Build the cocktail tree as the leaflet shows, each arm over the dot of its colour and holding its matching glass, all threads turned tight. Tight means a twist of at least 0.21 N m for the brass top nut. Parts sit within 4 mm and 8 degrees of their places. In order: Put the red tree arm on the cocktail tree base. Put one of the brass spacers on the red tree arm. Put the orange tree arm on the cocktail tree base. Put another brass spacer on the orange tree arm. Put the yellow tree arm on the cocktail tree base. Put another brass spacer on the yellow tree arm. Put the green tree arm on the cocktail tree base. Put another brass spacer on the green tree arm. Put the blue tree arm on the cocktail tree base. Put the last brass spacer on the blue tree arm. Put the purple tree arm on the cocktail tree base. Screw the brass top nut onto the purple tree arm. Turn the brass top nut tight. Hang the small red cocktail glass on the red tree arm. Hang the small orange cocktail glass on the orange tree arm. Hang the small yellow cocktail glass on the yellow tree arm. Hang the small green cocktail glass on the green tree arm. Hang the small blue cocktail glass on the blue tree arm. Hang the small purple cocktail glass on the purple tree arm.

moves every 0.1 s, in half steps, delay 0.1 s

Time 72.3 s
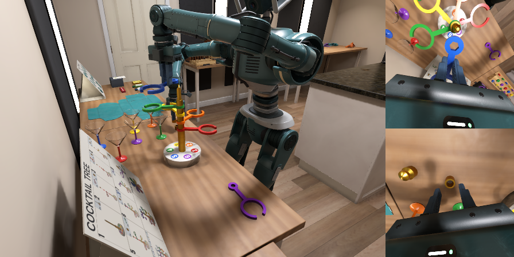C527 R474632525499600500566501425042e481548593 L475556442500600500584500445013e537515401

R503544500 L522506529
R503544500 L513514518
R500536500 L504524507501500499500
R500526500500500500460 L501526501
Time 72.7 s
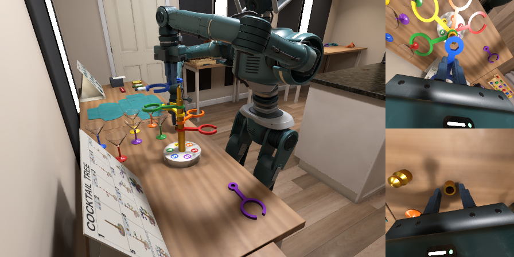C527 R474641525500600501566501425042e481551590 L479558447500600500584500445013e537515401

R500514500 L500526500
L500526500
R500500500 L500528500
L500530500
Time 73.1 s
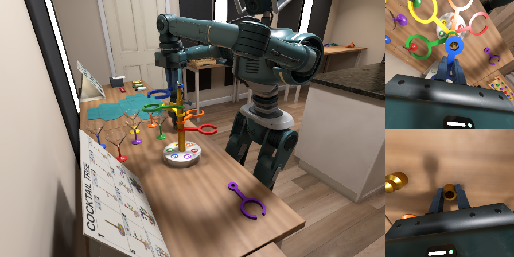C527 R474644525500600501566501425027e480553589 L480562447501600500584500445013e537518400

L500538500
L500546500
L500540500
L500526500
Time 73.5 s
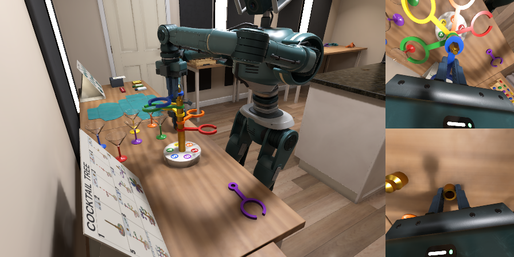C527 R474644525500600501566501425027e480553589 L480570447501600500584499445013e536522399

L500514500
hold
hold
L500500500500500500515
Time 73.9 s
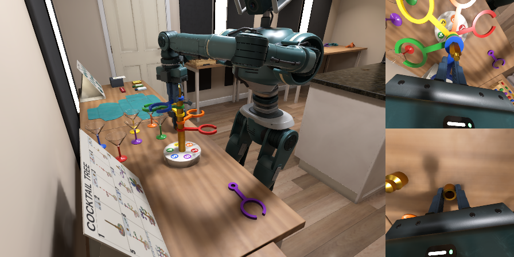C527 R474644525500600501566501425027e480553589 L480575447501600500584500445013e536523398

hold
hold
hold
R500496500 L500496497
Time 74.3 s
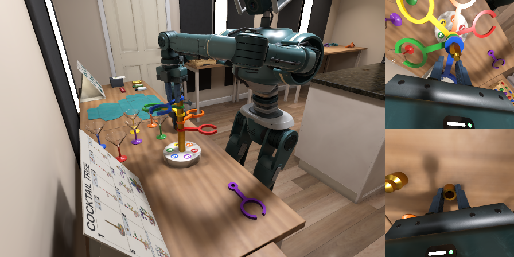C527 R474644525500600501566501425027e480553589 L480575447501600500584500445028e536523398

R500476497 L497478486500498500500e508480497
R500448494 L496462475500496500500e511476494
R501424490 L509468467500492500500
R502410483499498501500 L527488462500488500500
